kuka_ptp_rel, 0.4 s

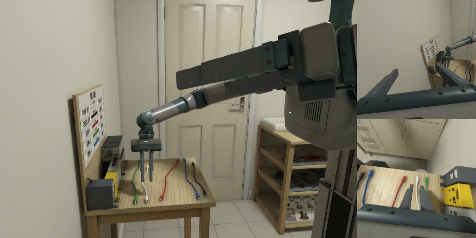R joints 60 50 -76 87 -80 62 -61, 626 -237 917, 1 53 -85, 100 -3 0, 22. L joints 28 43 26 136 -90 84 -6, 513 299 1349, 69 -68 -23, -72 -68 -16, 128. Torso joints 829. Base. Camera 613 656 1380, -13 -96 -23, -99 13 0

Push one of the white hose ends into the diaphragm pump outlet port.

R: PTP_REL {A1 -0.03, A2 -0.32, A3 -0.18, A4 -0.22, A5 -0.40, A6 0.00, A7 0.11}
